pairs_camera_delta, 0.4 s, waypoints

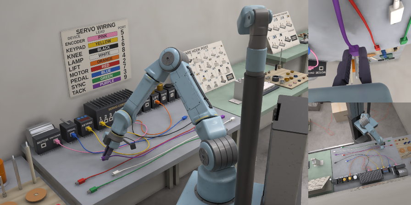R -209 239 1531, -42 89 18, 43 37 -82, 16. Base. Camera 1705, -3 -91 -41

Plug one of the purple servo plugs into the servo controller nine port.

position x=+41 y=-74 z=+105 rotation rx=+0.8 ry=+25.2 rz=+12.1 grip=-16 | base forward=+0 left=+0 turn_left=+0.0
